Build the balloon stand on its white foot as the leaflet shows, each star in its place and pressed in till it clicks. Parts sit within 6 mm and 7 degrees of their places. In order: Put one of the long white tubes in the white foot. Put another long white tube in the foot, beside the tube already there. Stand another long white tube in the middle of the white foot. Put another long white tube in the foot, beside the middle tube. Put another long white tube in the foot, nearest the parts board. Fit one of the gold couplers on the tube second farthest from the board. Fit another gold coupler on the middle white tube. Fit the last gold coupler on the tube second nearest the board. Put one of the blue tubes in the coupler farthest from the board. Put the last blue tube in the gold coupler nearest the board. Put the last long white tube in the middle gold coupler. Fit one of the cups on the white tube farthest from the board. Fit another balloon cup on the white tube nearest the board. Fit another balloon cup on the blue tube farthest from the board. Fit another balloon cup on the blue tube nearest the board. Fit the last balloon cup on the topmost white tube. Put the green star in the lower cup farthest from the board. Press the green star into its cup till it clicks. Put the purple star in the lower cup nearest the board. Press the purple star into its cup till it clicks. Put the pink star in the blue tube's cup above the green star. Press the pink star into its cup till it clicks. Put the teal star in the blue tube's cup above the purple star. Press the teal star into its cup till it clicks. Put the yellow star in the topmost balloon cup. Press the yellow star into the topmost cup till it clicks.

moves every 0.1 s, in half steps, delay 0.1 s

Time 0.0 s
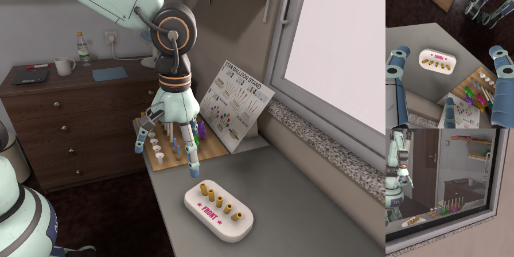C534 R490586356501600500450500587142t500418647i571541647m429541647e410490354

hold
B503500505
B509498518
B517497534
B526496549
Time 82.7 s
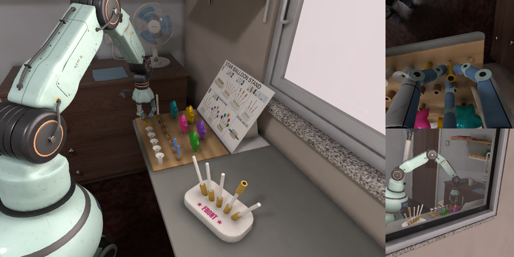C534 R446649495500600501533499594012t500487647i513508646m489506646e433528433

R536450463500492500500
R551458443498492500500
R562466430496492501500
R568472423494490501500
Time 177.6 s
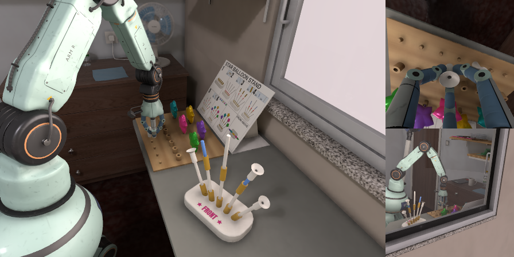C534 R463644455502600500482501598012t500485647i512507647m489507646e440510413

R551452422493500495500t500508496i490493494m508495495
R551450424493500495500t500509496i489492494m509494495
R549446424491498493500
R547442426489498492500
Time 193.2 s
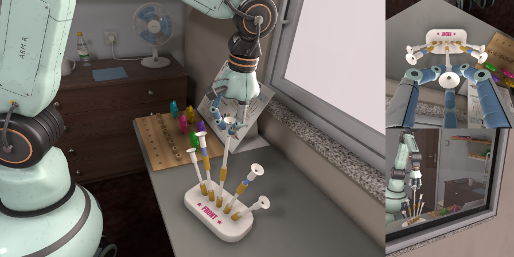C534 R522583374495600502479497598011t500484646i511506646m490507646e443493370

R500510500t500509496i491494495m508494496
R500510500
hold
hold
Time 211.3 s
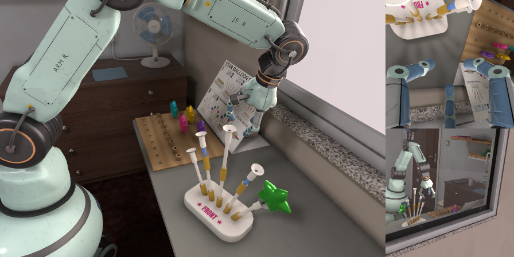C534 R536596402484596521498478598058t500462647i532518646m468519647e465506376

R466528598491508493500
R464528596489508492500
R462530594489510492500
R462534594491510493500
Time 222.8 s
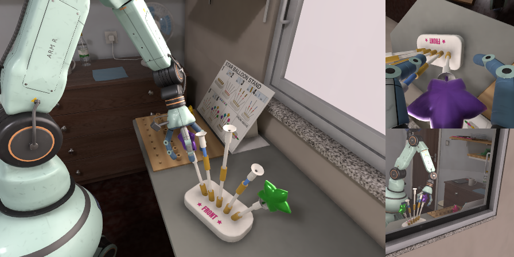C534 R498625398527588460487544589092t500446647i547527647m453527647e443498391

hold
hold
hold
R500498498
R493478507
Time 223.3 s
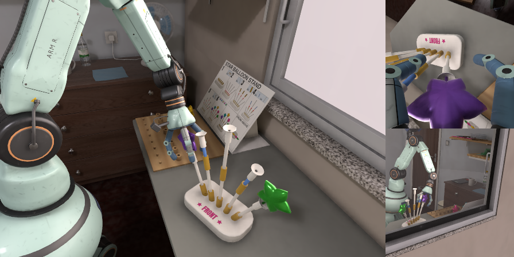C534 R498625398528588461487544589092t500446647i547527647m453527647e443499391

R486458516500500500500
R476440525503498496500
R474434527505496495500
R474434525505496495500
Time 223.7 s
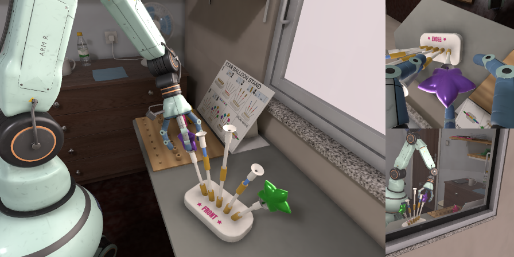C534 R494613403530588463487543589092t500446647i547527647m453527647e434493385

R476436525505498497500
R478440525502498498500t500506500i495497500m505497500
R482450526502500500500t500512500i490494500m510494500
R484464530t500512500i490494500m510494500
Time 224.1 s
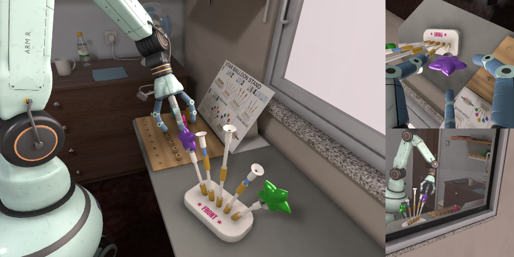C534 R489601407533588465486541590087t500449647i545526647m456526647e427490380

R490486543504504503500t500511500i490494500m510494500
R494504560507506505500t500503499i495497499m504497499
R497522576511510508500t500503500i496498500m504498500
R500534589515512508500t500504499i496498499m504497499
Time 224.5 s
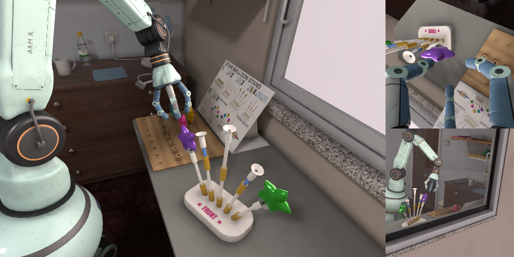C534 R487600421528591468489536593063t500460646i534520646m466520646e428491384

R503540595517514510500t500508499i491495498m509495498
R504540598519516511500t500502500i497498500m503498500
R506540598521516511500t500498501i502501501m498501501
R506540598523516511500
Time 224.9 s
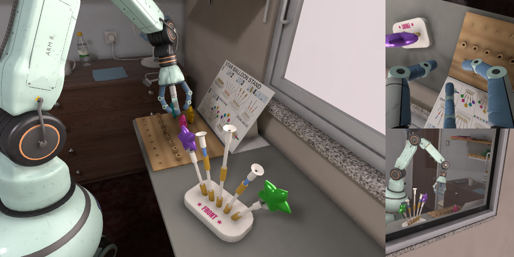C534 R487607439519595476497525597051t500465646i529517646m471516646e435497394

R508538598523516511500
R509536596523516511500m499501500
R507538594521516511500
R507540594519514509500
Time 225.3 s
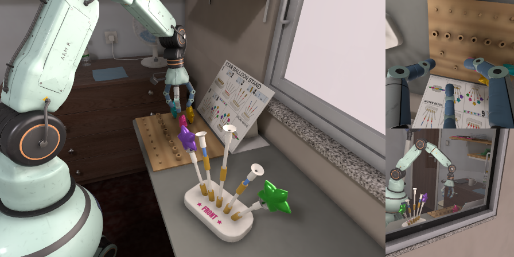C534 R488616461509599489507511599058t500463647i532519647m468518647e442505405

R508544586517512508500
R508548570513510506500
R506546545510506503500
R503538523508504503500
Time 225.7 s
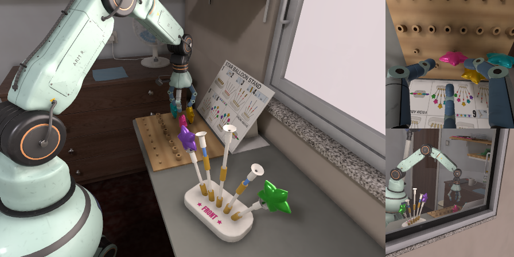C534 R489627479502600498516501599058t500463647i532519647m468519647e448518417

R501522506
hold
hold
R500500500
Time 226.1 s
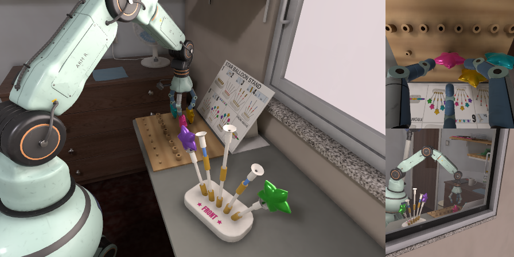C534 R490629480501600500517500599058t500463647i532519647m468519647e449520418

R500504500
R500520500
R502538500502500502500
R502556500
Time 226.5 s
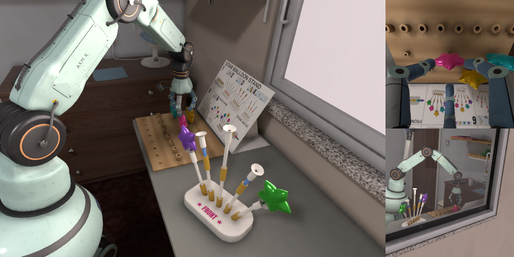C534 R490632480501600500517499599058t500463647i532519647m468519647e450520419

R500566500
R500558500
R500542500
R500522500
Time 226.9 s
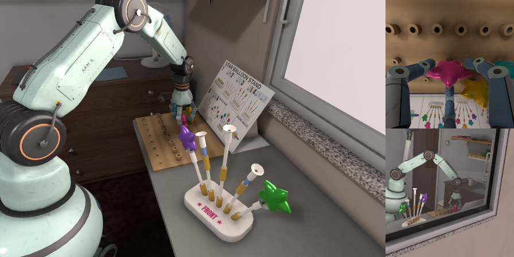C534 R490645480500600501517499599058t500463647i532519647m468519647e453527422

hold
hold
Rt500505500i495497500m504497500
hold
Rt500505500i495497500m504497500
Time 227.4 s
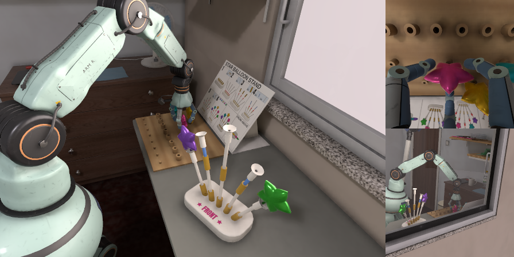C534 R490646480500600501517499599057t500464647i531518647m469518647e453528423

Rt500505500i495497500m505498500
Rt500505500i495497500m505498500
Rt500505500i495497500m505498500
Rt500505500i495497500m504497500
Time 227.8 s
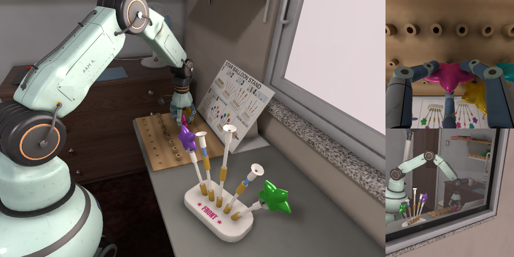C534 R490646480500600501517499599041t500472647i524514647m475515647e453528423

Rt500505500i495497500m504497500
Rt500501499i498499499m502499499
Rt500504498i494497497m507496497
Rt500508496i489495494m513493494
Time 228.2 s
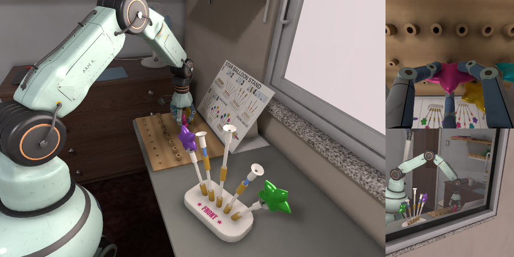C534 R490646480500600501517499599036t500475647i521512647m476514647e453528423

Rt500511496i487493494m516491493
Ri488495495
Rt500508497
Ri489498496m514491494
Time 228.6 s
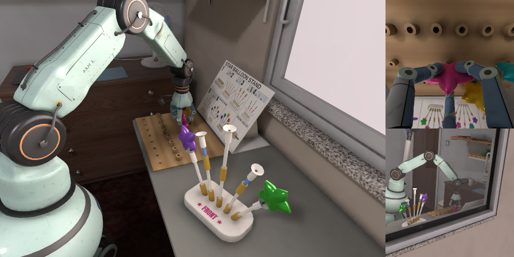C534 R490646480500600501517499599031t500478645i519509645m477513646e453528423

Ri488499496
hold
R500498500
R500482500
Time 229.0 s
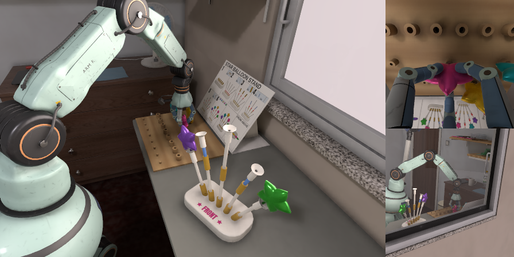C534 R490646480500600501517499599030t500478645i518509645m476513647e453528423

R500464500
R505452497502498498500i489500496m516492493
R512444490
R528436474502498500500
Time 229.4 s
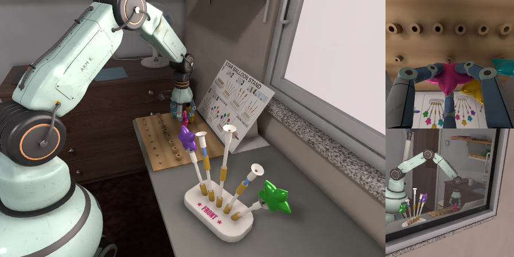C534 R490640480501600502516498599030t500478645i518509645m476513647e452524421

R543436456502496500500
R555442443500496500500
R558450435498496502500
R559454428497496504500
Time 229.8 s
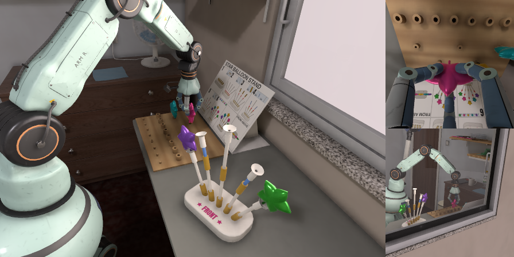C534 R499626471501600503514497599030t500478645i518510645m476513647e452516412

R559456424497494506500
R558458421497492506500t499505498i490500497m517492493
R553460423497492506500
R550462418497492506500
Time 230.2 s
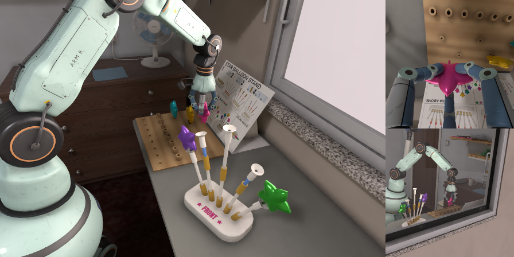C534 R511617455498600502509498600031t500478645i518510645m476513647e456512403

R548464418499490508500
R547464414501488508500
R545466413501488508500
R543464411503490508500
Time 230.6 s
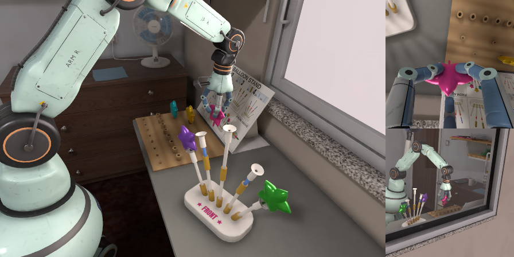C534 R523607434491600502500498600031t500478645i518510646m476513647e460509392

R541466413505490509500
R537464410505488507500
R535466408505488507500
R531466407507488505500
